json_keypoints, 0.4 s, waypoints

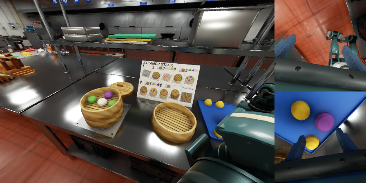R 80 -630 883, 0 -1 -100, -100 -4 0, 71. L 372 403 1208, 0 0 -100, 0 -100 0, 110. Base. Head -32 34. Camera 104 -47 1284, 70 -44 -56, -53 -85 0
{"right": {"points": [80.5, -629.7, 1003.2, 126.0, -628.6, 883.2, 34.7, -632.4, 883.3]}, "left": {"points": [371.6, 402.5, 1328.2, 371.6, 337.5, 1208.1, 371.6, 467.5, 1208.2]}, "base": [0.0, 0.0, 0.000], "head": [-0.558, 0.594]}

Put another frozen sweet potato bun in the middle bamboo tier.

{"right": {"points": [68.1, -641.2, 999.8, 113.5, -638.0, 879.7, 22.3, -644.0, 879.9]}, "left": {"points": [371.9, 402.5, 1328.1, 371.9, 337.6, 1208.1, 371.9, 467.6, 1208.1]}, "base": [-0.1, -0.1, 0.000]}
